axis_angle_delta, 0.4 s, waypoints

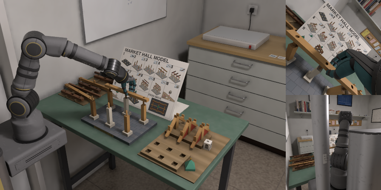R 470 -222 156, 10 5 -99, 100 -1 10, 15, tips 13 25 105, 18 53 105, 4 53 106. Base. Camera -450 -1029 803, 69 54 -48, 61 -79 0

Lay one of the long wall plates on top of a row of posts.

position: 0.0 0.0 -0.9; gripper: 0.1; thumb: 0.2 1.4 -0.4; index: 0.0 -1.0 -0.3; middle: -0.1 -0.5 -0.2
base: 0.0 0.0 0.0
